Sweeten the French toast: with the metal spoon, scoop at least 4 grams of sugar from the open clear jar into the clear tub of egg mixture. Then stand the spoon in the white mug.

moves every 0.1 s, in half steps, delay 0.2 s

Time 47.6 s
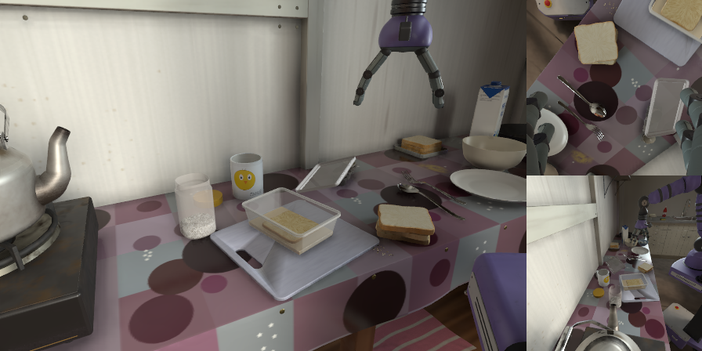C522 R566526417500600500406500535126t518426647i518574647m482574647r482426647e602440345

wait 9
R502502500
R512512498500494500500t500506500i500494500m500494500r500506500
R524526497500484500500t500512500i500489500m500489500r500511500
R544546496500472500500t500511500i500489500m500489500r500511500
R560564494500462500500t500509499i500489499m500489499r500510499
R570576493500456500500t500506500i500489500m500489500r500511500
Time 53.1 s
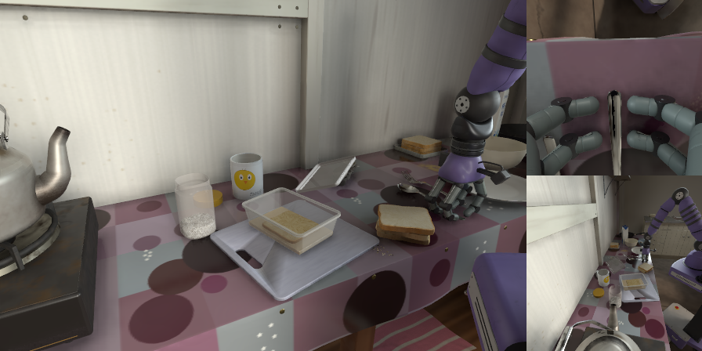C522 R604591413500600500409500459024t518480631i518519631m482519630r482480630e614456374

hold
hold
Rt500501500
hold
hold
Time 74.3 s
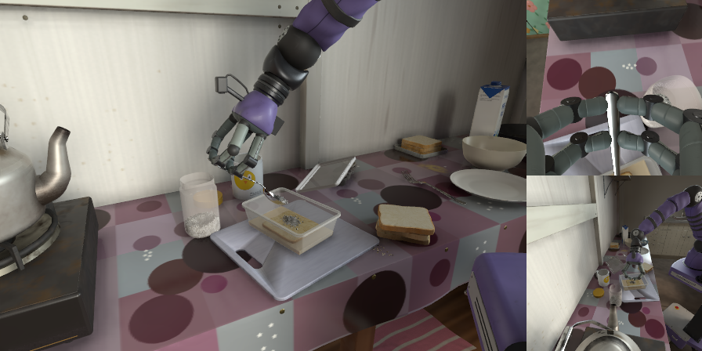C522 R481548387437573474464503593007t518487630i518511631m482510630r482489630e571455357

R535482515487500530500
R538484513489500528500
R538484511489498528500
R537484515489498528500
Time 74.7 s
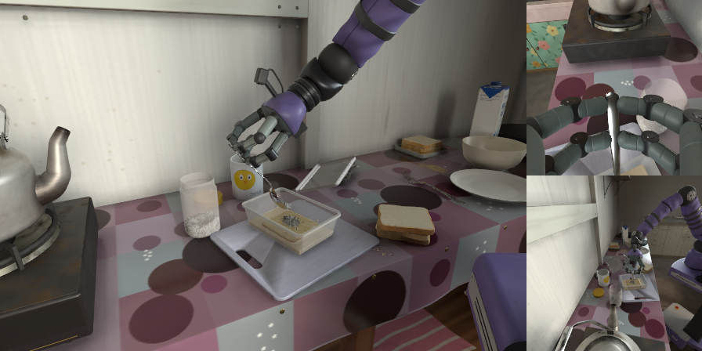C522 R488544390423556469464503593007t518487630i518511631m482510630r482489630e578455362

R535486515489500526500
R528484511491500522500
R522480509493500518500
R508474506496498510500
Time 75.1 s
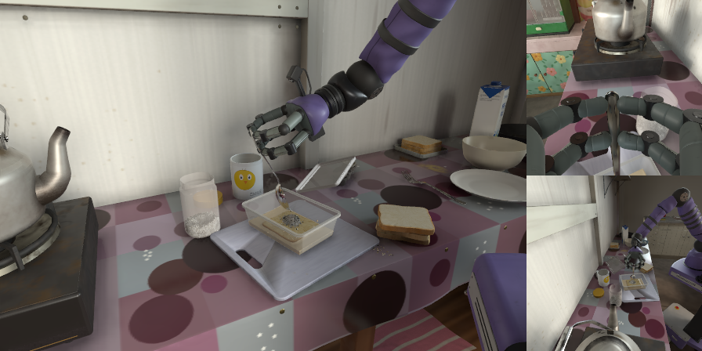C522 R496539394413535465464503593007t518487630i518511631m482510630r482489630e586457370

R490466506t500502498i500494496m500498499
R464452505500500498500
R442440508502502494500
R430436509504502490500
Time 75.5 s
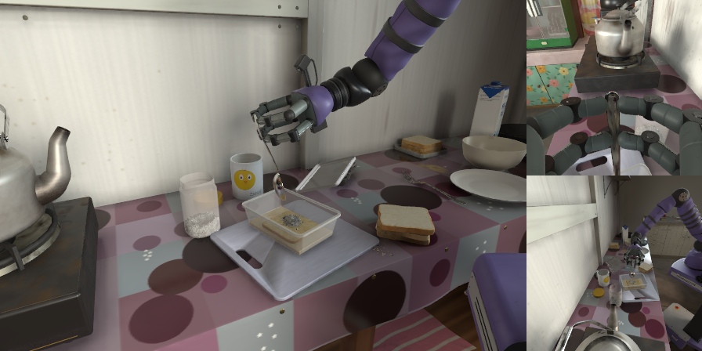C522 R494531395412531464463504593007t518487630i518510630m482511630r482489630e587456369

R424438505504502490500
R420454511504502488500
R415474517504502488500
R407492517504502488500
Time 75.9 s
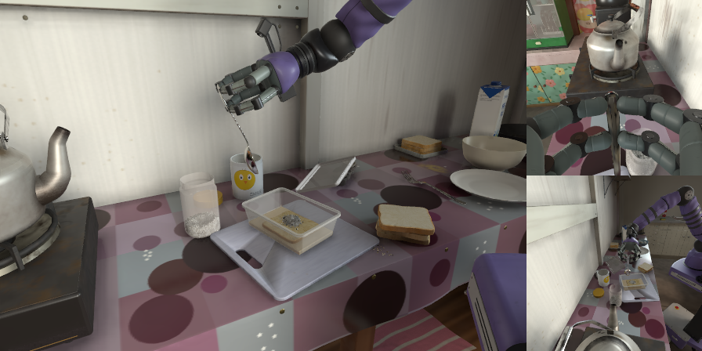C522 R479520396414538465463503593007t518487630i518510630m482511630r482489630e583455365

R407500513506502488500e434538502
R426502511506504490500
R448500506504502494500
R476500503
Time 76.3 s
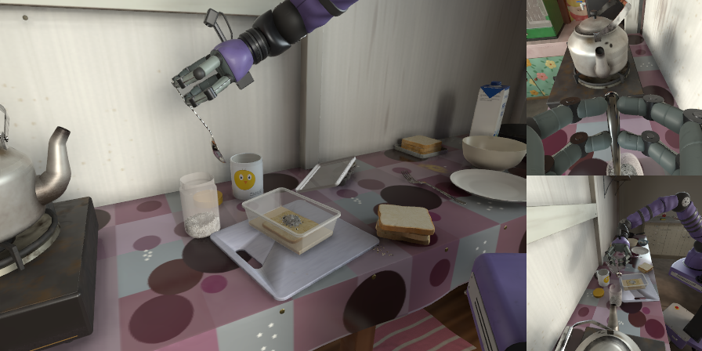C522 R459518400418547467465503593007t518487630i518510630m482511630r482489630e570462366

R494500500500502500500
hold
R500498496
hold
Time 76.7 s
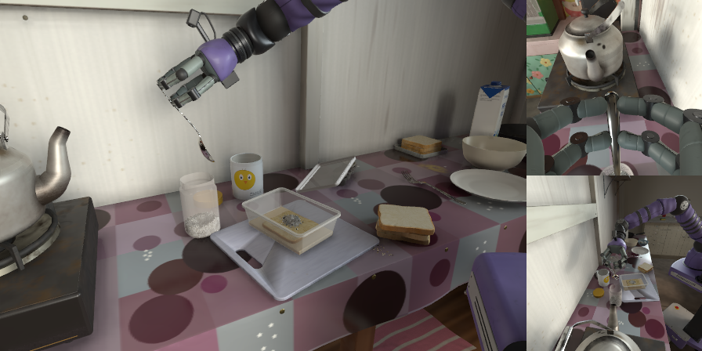C522 R455519401418549469466503594007t518487630i518510630m482511630r482489630e565465366

hold
R498498496
R496498496
hold
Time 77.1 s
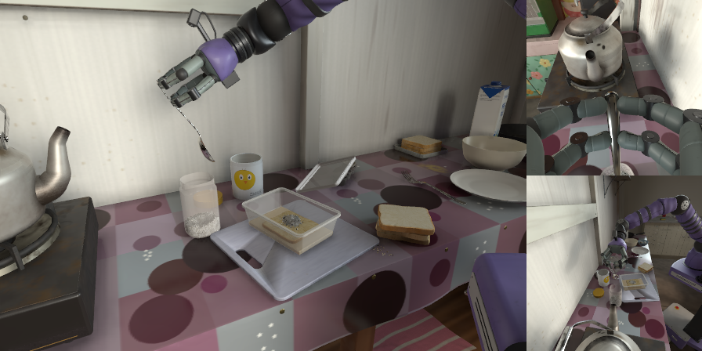C522 R454519401418549469466503594007t518487630i518510630m482511630r482489630e565465366

R500500500
hold
hold
R496506502494500504500
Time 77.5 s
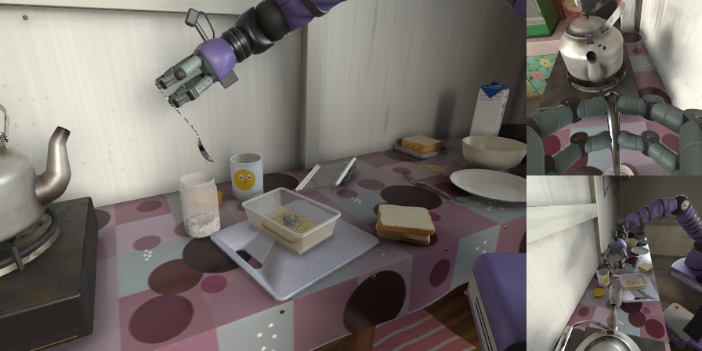C522 R454519400419549469466503594007t518487630i518510630m482511630r482489630e565465366

R492516504488502510500
R490528506483504517500
R497538514481506523500
R509552518483504527500
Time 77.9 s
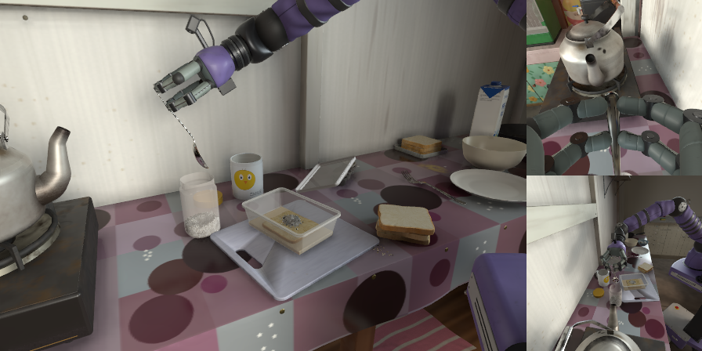C522 R452521400416543467466507594007t518487630i518510630m482511630r482489630e564467368

R518562511489502528500
R516570507491500522500
R510572502493500516500e497552536
R506564500496500510500
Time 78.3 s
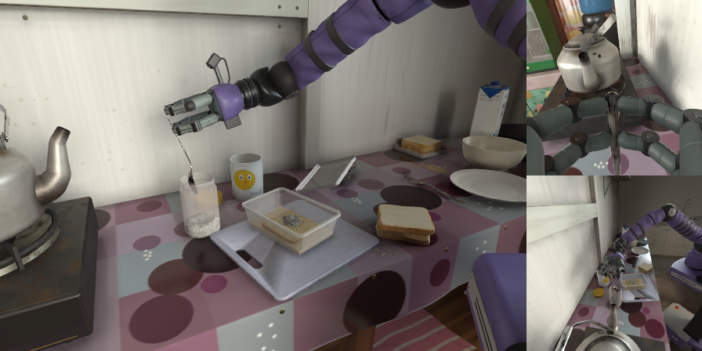C522 R454533403409521465467511594007t518487630i518510630m482511630r482489630e567476379

R504552498498500506500
R502538500500500500500
R498528496502500492500
R496520496507498484500
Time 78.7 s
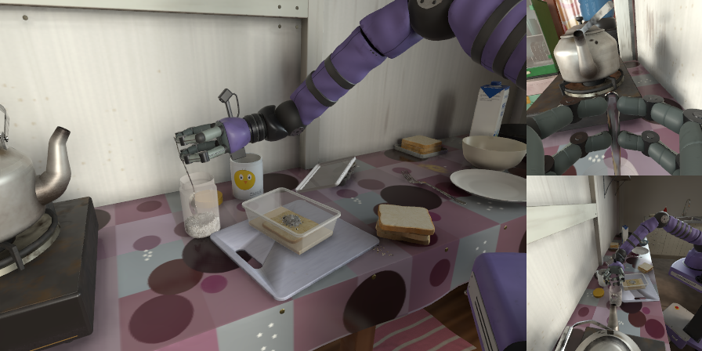C522 R456547404407515465467512594007t518487630i518510630m482511630r482490630e567487386

R492512494509498476500
R488508492511500472500
R488508494511500474500
R492508494511500474500t500502500m500497499
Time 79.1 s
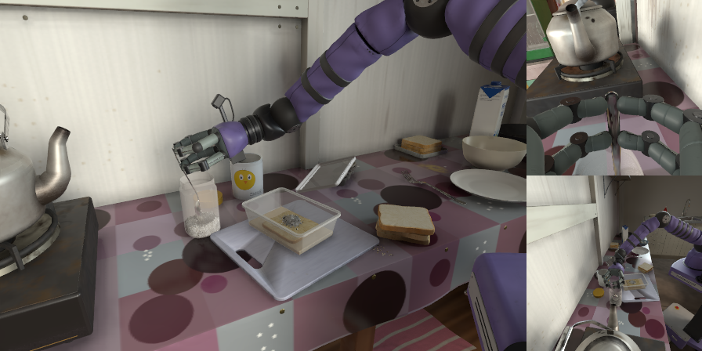C522 R454551403411531466468511594007t518487630i518510630m482511630r482489630e563484382

R492506490511500474500
R487496484515498477500
R483486483517498479500
R479482481515498479500
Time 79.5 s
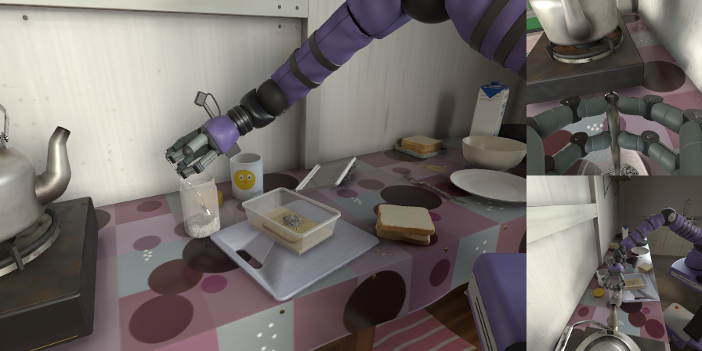C522 R453553401418548468469509595007t518487630i518510630m482510630r482489630e559481376

R475484485513500476500
R472490493509502474500
R470494499505506472500
R470500505503510472500
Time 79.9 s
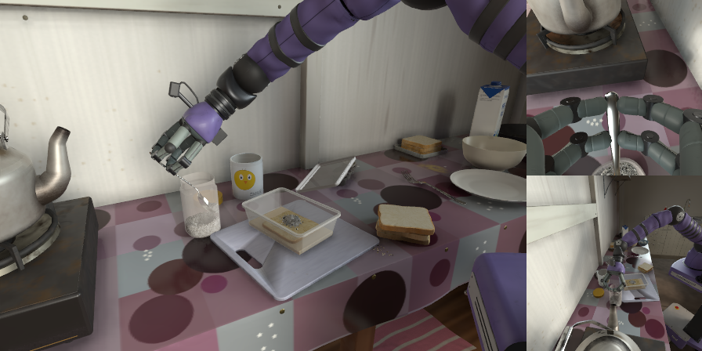C522 R448550398428564473469504595007t518487630i518510630m482510630r482489630e553477367

R472500507501512474500
R474494503501510478500
R476484499503506482500
R478472491504500488500
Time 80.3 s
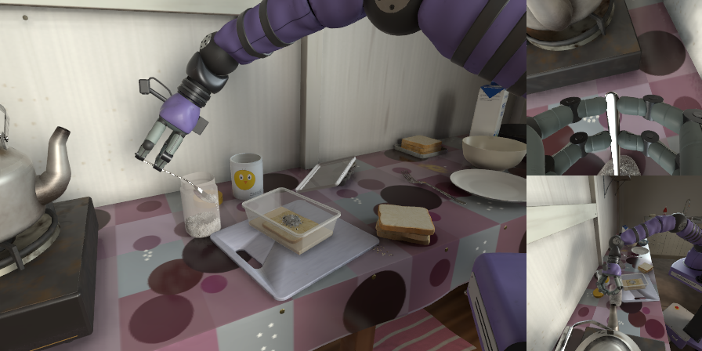C522 R441550400442579480478509597007t518487630i518510630m482510630r482489630e541487361

R481462481506496490500
R493462480510492488500
R499468476514488489500
R503476468514482489500
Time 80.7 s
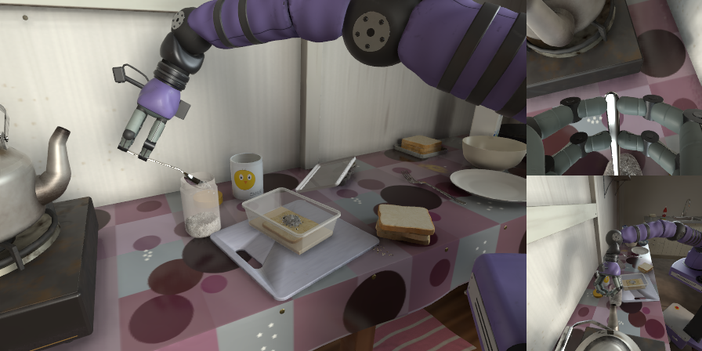C522 R437543396451585483476505597007t518487630i518510630m482510630r482489630e536494359

R507484462514478491500
R519492465510480492500
R535492469506486492500
R551496478502492494500
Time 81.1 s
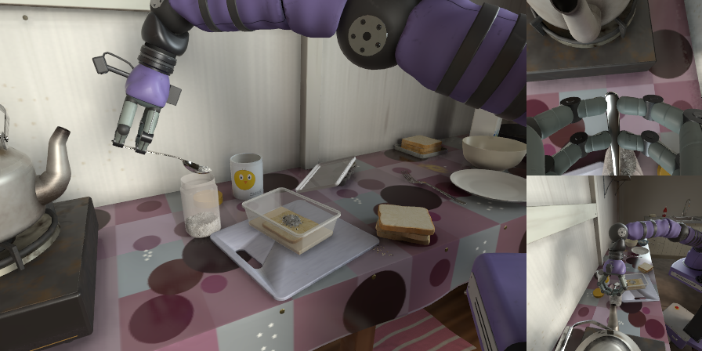C522 R439540390459590486463498593007t518487630i518510630m482510630r482489630e535493356

R563502482500496496500
R569508484498496498500e539426467
R569518486
R566528488496500500500
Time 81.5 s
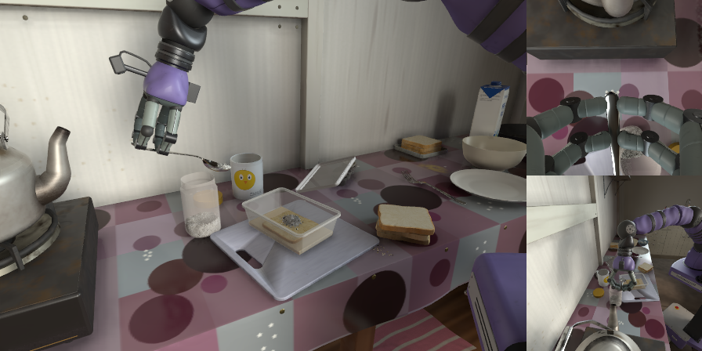C522 R453540385462591484458498591007t518487630i518510630m482510630r482489630e543472346

R568534488496500502500
R568536490496498502500
R564536490494498502500
R552528492
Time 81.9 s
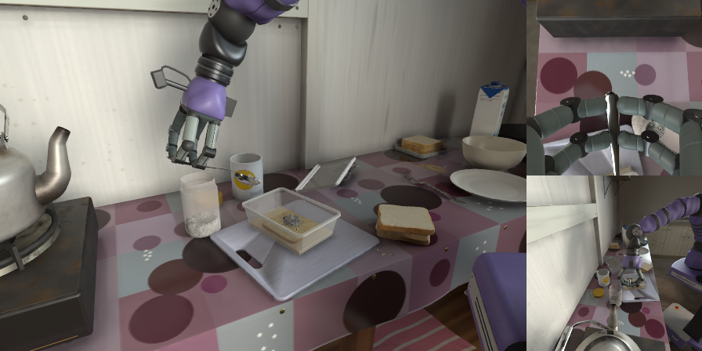C522 R466546382461590482457500590007t518487630i518510630m482510630r482489630e550463344

R536518491498500500500
R518510495
R504504500
hold
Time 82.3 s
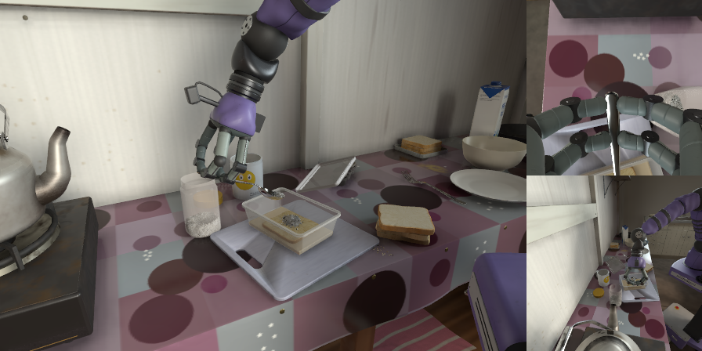C522 R476552381460589479457501590007t518487630i518510630m482510630r482489630e557458345

hold
R500498500
hold
R502498500
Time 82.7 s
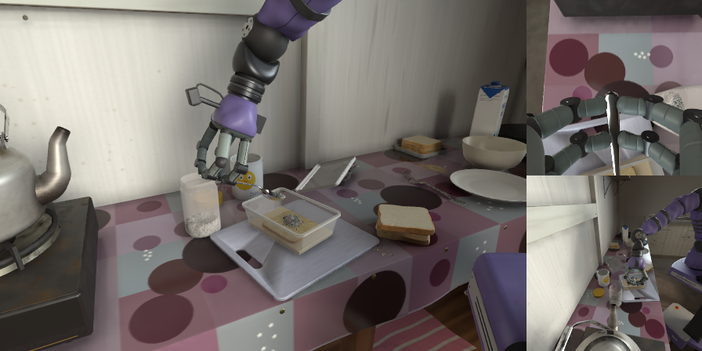C522 R476552381460589479457502590007t518487630i518510630m482510630r482489630e557458345

R502498502
R502498502
R502498502
hold
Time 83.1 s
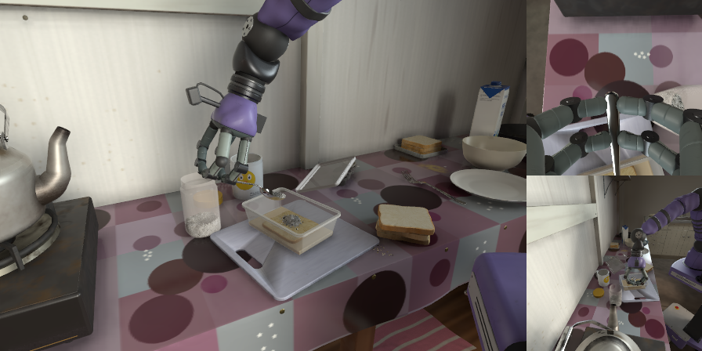C522 R476552381460589479457502590007t518487630i518510630m482510630r482489630e557458345

hold
R504496498496500508500
R514492507491500516500
R525486515487500526500
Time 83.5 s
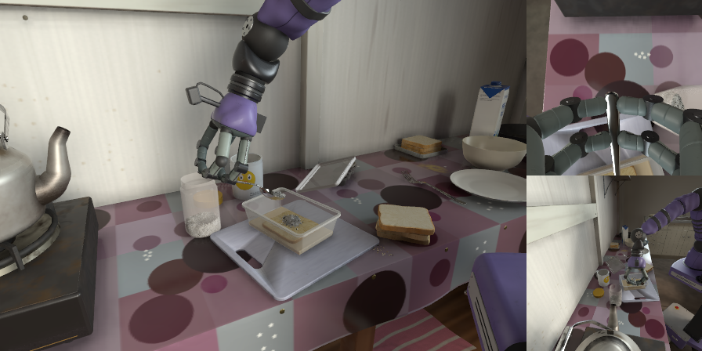C522 R476552380460589479456502590007t518487630i518510630m482510630r482489630e557458345

R529484515483500533500e545488538
R533482517483500535500
R531482515483500533500
R533482515483500531500
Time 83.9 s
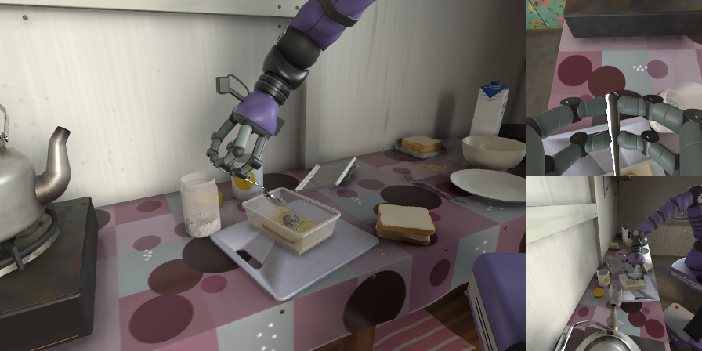C522 R482548383442576470456502590007t518487630i518510630m482510630r482489630e565455351

R535484517485500527500
R535484515487500526500
R536484513487498526500
R535486517485498525500
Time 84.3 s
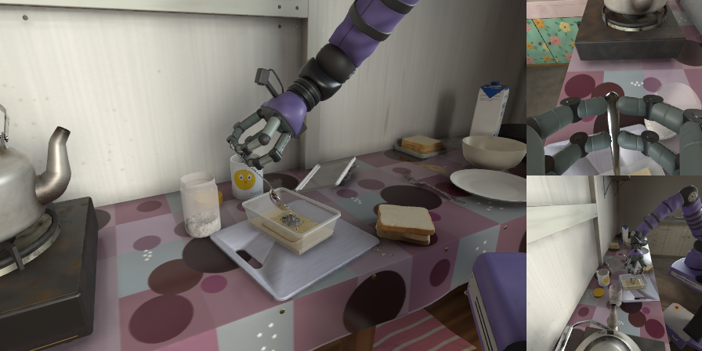C522 R489544387426556462456503590007t518487630i518510630m482510630r482489630e574455360

R531484517487500526500
R526480513489500522500
R520478511491500516500
R507474518496504508500
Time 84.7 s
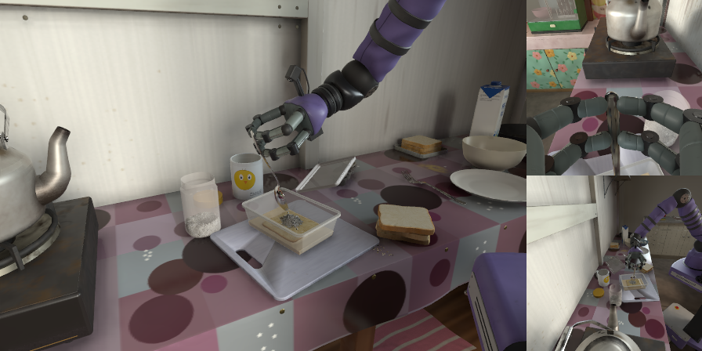C522 R497539391417535457455503589007t518487630i518510630m482510630r482489630e581458369

R495466530498508502500
R482456547500516498500
R472450565500524494500
R467444573500526494500e493488480
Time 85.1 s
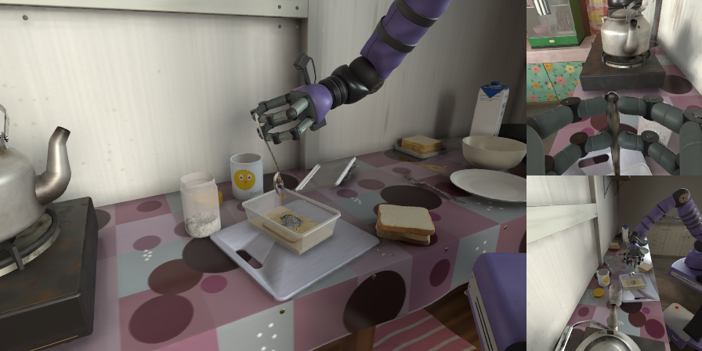C522 R496533397414531460459504591007t518487630i518510630m482510630r482489630e582458369

R467446575500528494500
R467460577502530492500
R467474581502530492500
R465492585500530492500
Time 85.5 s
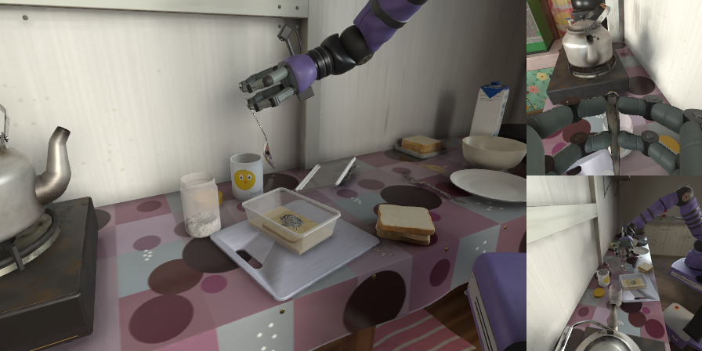C522 R489522413409536479479505598007t518487630i518510630m482510630r482489630e581455366

R465506589502532492500
R465512591502534492500
R467512585502532492500
R473512569502526494500
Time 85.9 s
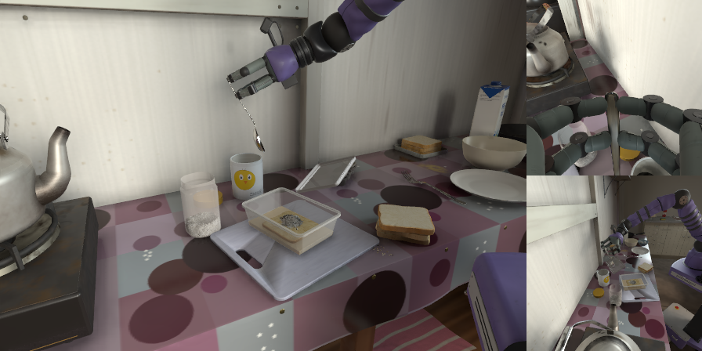C522 R481520434409542500502504600007t518487630i518510630m482510630r482489630e577459368

R482508547502518496500
R491504524500510498500i500495497m500497498
hold
R496498494
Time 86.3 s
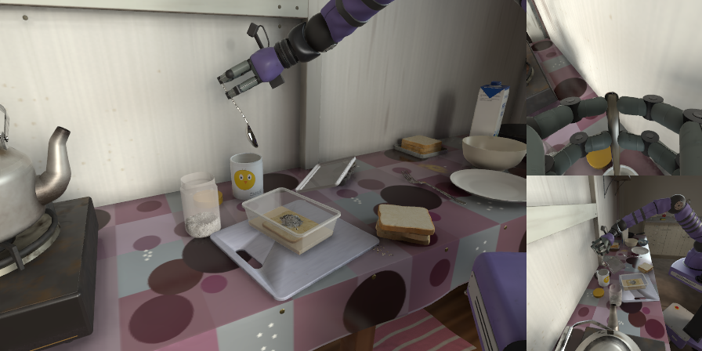C522 R476523448412546515519503598007t518487630i518510630m482510630r482489630e571465371

R500500500
R504502504
R500508506500500498500
R492518504500500496500
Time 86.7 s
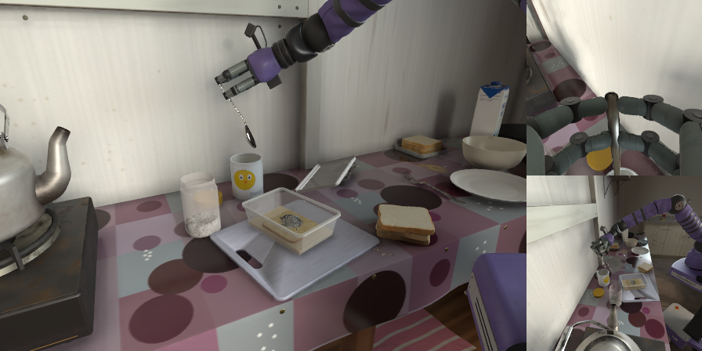C522 R475523447412546516520504598007t518487630i518510630m482510630r482489630e571465370

R484534505500500494500
R480544503500500492500
R482554503500500494500e474530509
R490562502500500496500
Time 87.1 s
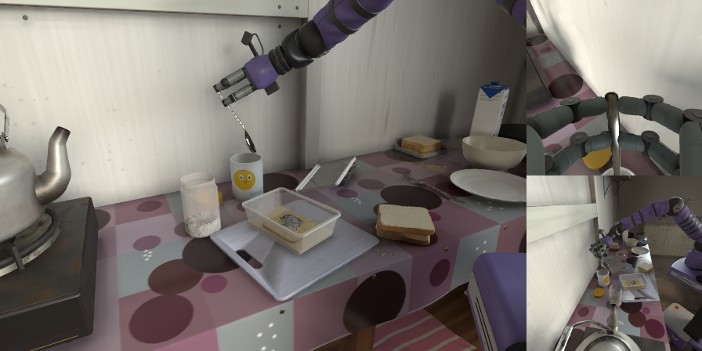C522 R473528449414549516520503598007t518487630i518510630m482510630r482489630e569468372

R496564498
R502562498
R504556498
R506548500
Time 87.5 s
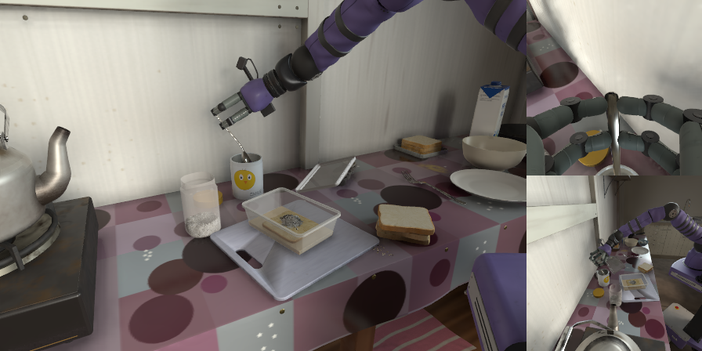C522 R471542449415551516520502598007t518487630i518510630m482510630r482489630e565474375

R504536500
R502528498
R500518498
R500508498
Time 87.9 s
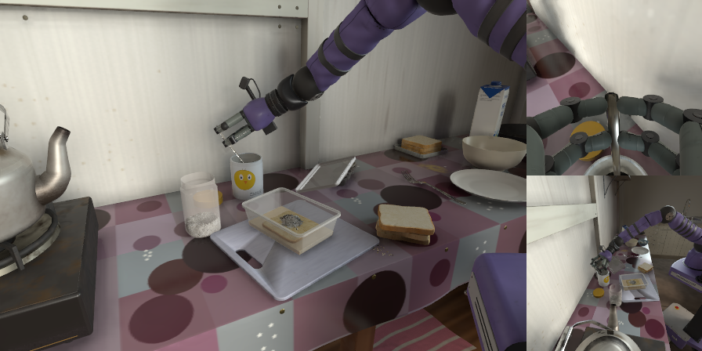C522 R472553449415551516520502598007t518487630i518510630m482510630r482489630e565479379

R500504498
R500502500
R498500498
R498498498
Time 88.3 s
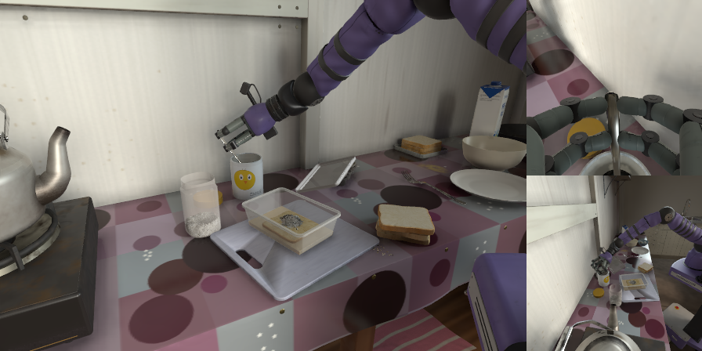C522 R472555449415551516520502598007t518487630i518510630m482510630r482489630e565479380

hold
hold
Rt500501500i500498499m500499499r500503498
Rt500501500i500499500m500499500r500501500
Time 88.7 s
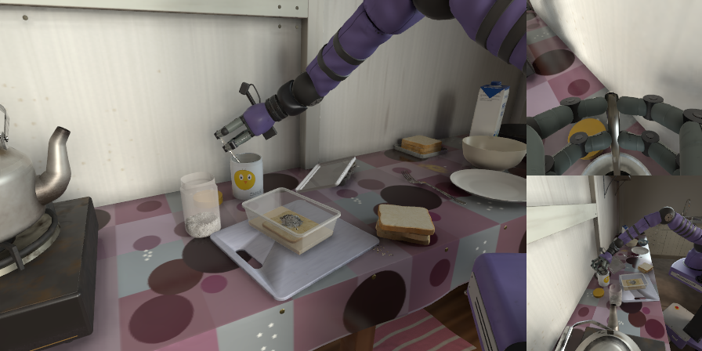C522 R472555449415551516520502598007t518487630i518510630m482510630r482489630e565479380

Rt500499500i500501500m500501500r500499500
R502500502t500498500i500502500m500502500r500498500
Rt500497500i500503500m500503500r500497500
R502500500t500495500i500506500m500505500r500495500
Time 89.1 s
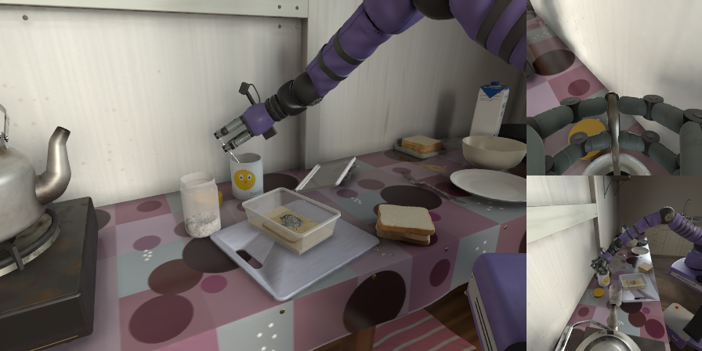C522 R472554449415551516520502598009t518486630i518511630m482511630r482489631e565480380

Rt500493500i500509500m500508500r500492500
Rt500495500m500507500r500493500
hold
hold
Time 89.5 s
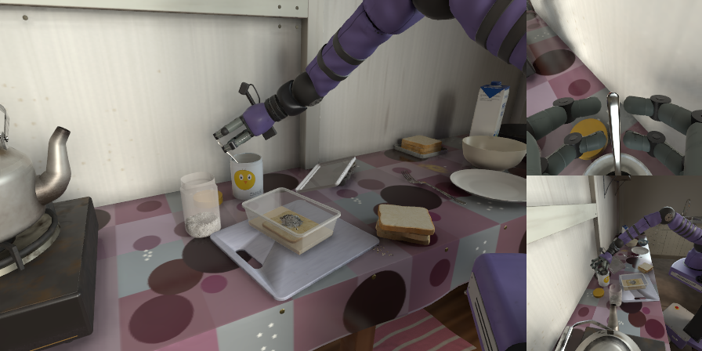C522 R471555448415551516520502598024t518479630i518519630m482518630r482481631e564479379

R504498504
hold
hold
hold
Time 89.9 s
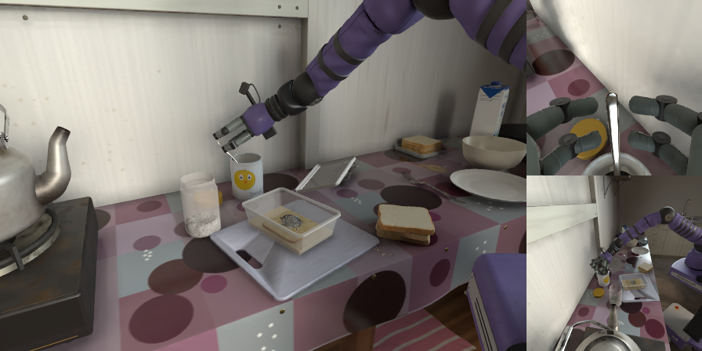C522 R472554449415551516520502598026t518479630i518521630m482520630r482479631e565479380

hold
hold
hold
R494500490
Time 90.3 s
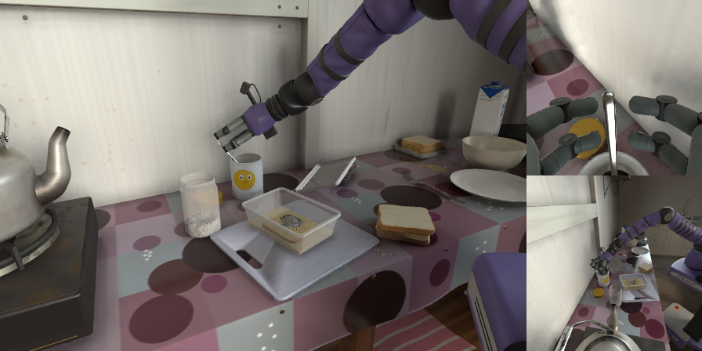C522 R472555450415551516520502598026t518479630i518521630m482520630r482479631e565479380

hold
hold
R498498498
hold
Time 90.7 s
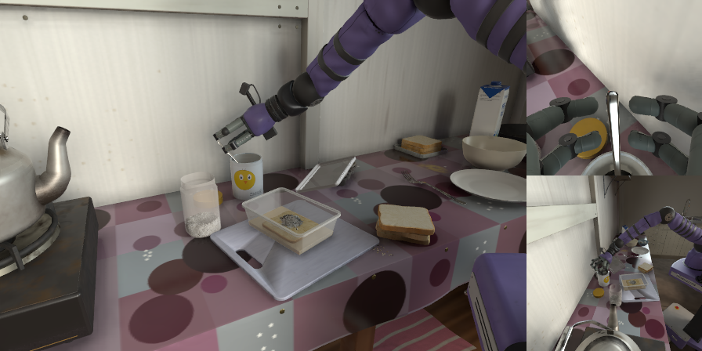C522 R472555449416551516520502598026t518479630i518521630m482520630r482479631e565479379

Ri500501500m500501500r500499500
R504496498t500494500i500506500m500507500r500493500
R512494498t500489501i500512501m500512501r500488501
R520488497t500487504i500513504m500513504r500487504
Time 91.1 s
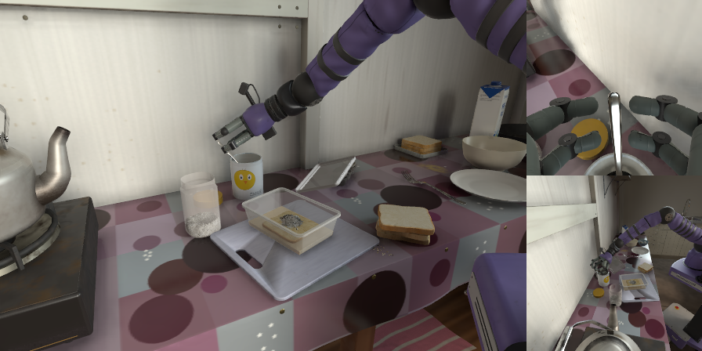C522 R472555448415551516520502598027t518479630i518521630m482521630r482479631e565479379

R530482497i500509504m500509504e512478492
R536470495t500496503e516470487
R540460493e523464485
R544452492t500501500e529458481
